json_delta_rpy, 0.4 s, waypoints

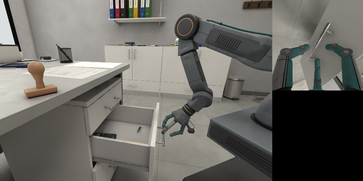R 383 217 100, 33 46 -82, 49 66 57, 51, tips 0 -34 147, 29 17 147, -29 16 147. Camera -91 606 528, 87 -38 -33, -39 -92 1

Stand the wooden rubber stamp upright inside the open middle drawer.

{"arm": {"position": {"x": -14.2, "y": 15.3, "z": 150.1}, "rotation": {"roll": -13.8, "pitch": 2.1, "yaw": 4.5}, "grip": 0.42, "thumb": {"thumb_x": 0.0, "thumb_y": -4.3, "thumb_z": -0.1}, "index": {"index_x": 3.3, "index_y": 1.7, "index_z": -0.1}, "middle": {"middle_x": -4.7, "middle_y": 2.7, "middle_z": 0.0}}}
